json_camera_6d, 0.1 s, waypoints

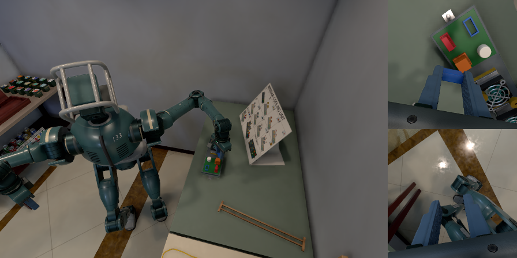R -614 284 789, 2 72 69, -85 -36 39, 31. L 137 135 1106, 0 72 69, -49 -60 63, 26. Base. Camera 1011, -2 -72 -69
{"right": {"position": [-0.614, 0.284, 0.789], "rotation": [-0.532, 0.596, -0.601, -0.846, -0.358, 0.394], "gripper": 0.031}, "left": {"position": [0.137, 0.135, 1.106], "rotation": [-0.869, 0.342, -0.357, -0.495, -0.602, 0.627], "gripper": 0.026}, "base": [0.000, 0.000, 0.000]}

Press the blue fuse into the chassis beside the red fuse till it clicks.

{"right": {"position": [-0.615, 0.284, 0.789], "rotation": [-0.527, 0.598, -0.604, -0.850, -0.353, 0.392], "gripper": 0.031}, "left": {"position": [0.113, 0.140, 1.108], "rotation": [-0.971, 0.097, -0.217, -0.221, -0.704, 0.675], "gripper": 0.001}, "base": [0.000, 0.000, 0.000]}
